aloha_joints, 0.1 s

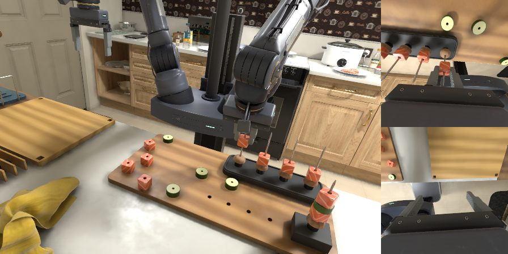R joints -18 -7 -23 103 -23 83 -2, 331 -339 261, 0 0 -100, 0 -100 0, 110. L joints -9 34 -6 90 -15 83 10, 416 206 123, -41 3 -91, -6 -100 0, 27. Torso joints 521. Base. Camera 976 228 421, -85 -26 -46, -34 94 9
[-0.160, 0.591, -0.101, 1.570, -0.262, 1.452, 0.175, 0.25, -0.314, -0.126, -0.393, 1.790, -0.401, 1.450, -0.031, 1.00, 0.521, 0.000, 0.000, 0.000]

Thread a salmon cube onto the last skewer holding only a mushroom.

[-0.143, 0.630, -0.106, 1.598, -0.268, 1.378, 0.174, 0.23, -0.314, -0.126, -0.393, 1.791, -0.401, 1.450, -0.031, 1.00, 0.521, 0.000, 0.000, 0.000]
